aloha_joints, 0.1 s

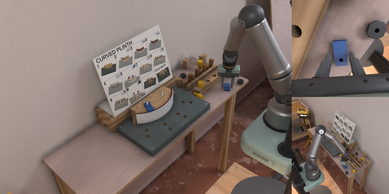R joints 156 -28 135 131 36 34 -173, 399 -99 875, 0 0 -100, -83 -56 0, 39. Torso joints 505. Base. Camera -337 1166 1958, 58 -52 -63, -71 -70 -7
[2.723, -0.483, 2.354, 2.292, 0.635, 0.591, -3.018, 0.35, 0.505, 0.000, 0.000, 0.000]

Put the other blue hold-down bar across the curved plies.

[2.773, -0.487, 2.414, 2.297, 0.634, 0.558, -3.016, 0.35, 0.505, 0.000, 0.000, 0.000]
